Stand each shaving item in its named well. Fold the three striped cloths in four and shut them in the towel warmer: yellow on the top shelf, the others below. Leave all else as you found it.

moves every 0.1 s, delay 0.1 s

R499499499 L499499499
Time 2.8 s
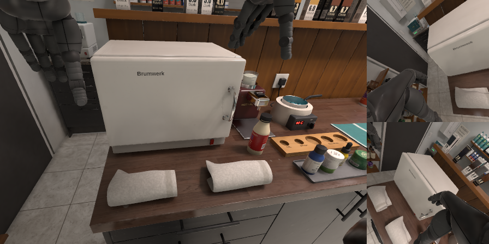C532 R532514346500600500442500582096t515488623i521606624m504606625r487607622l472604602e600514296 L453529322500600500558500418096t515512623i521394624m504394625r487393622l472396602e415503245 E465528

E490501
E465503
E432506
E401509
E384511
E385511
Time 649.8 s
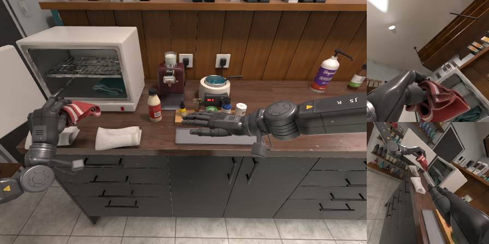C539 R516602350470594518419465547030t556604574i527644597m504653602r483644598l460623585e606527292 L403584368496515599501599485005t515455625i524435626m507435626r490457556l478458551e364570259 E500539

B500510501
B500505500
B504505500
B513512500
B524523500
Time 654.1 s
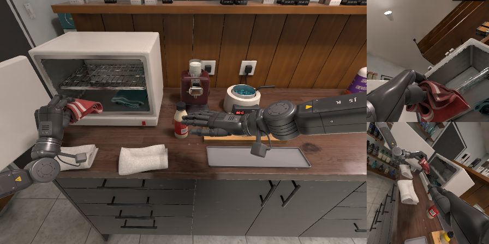C539 R515603350470594518419465547030t556604574i527644597m504653602r483644598l460623585e604527292 L400587377496516599501599484005t515455625i524435626m507435626r490457556l478458551e365573265 E500539

L500501504
L499500504499500500500
L499500505
L499500505
L500501504
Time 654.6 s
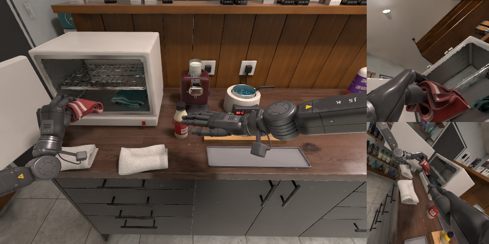C539 R515603350470594518419465547030t556604574i527644597m504653602r483644598l460623585e604527292 L400588380497517598501599483005t515455625i524435626m507435626r490457556l478458551e365573266 E500539

L500501504
L500501504
L499500505
L499500504
L499500504
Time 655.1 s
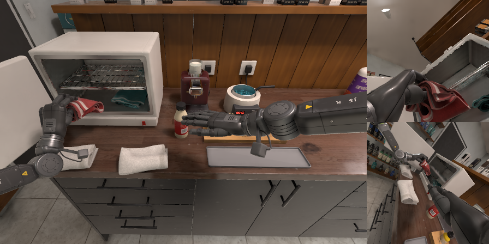C539 R515603350470594518419465547030t556604574i527644597m504653602r483644598l460623585e604527292 L399589382497517598501599483005t515455625i524435626m507435626r490457556l478458551e366574268 E500539

L500501504
L500501505
L500500505
L499500504499501500500
L500500504
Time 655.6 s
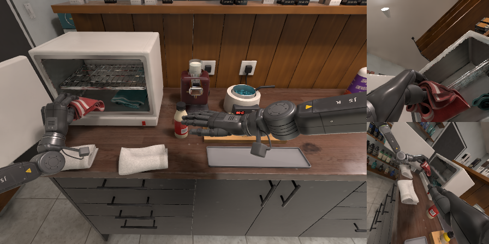C539 R515603350470594518419465547030t556604574i527644597m504653602r483644598l460623585e604527292 L398591385497517598501599483005t515455625i524435626m507435626r490457556l478458551e368575270 E500539

L499500504
L500500505
L500500505
L500500505
L500499504
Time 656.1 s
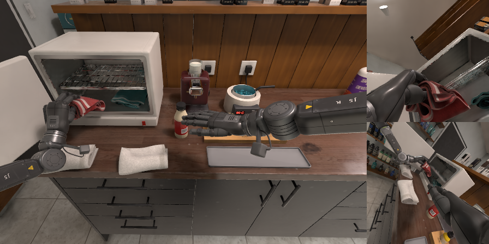C539 R515603350470594518419465547030t556604574i527644597m504653602r483644598l460623585e604527292 L398592388498518598501598482005t515455625i524435626m507435626r490457556l478458551e369576272 E500539

L500499504
L500499504500500501500
L500499505
L500499505
L500499505499500500500e503499507
